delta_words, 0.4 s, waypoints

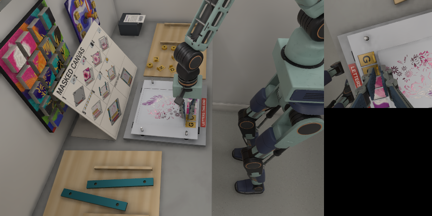R 52 733 547, 1 100 0, -99 1 13, 14. Base. Camera 799, -5 78 62, 100 6 0

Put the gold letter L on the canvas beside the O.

R left 15 up 29 away 46 cw 10 B500500500
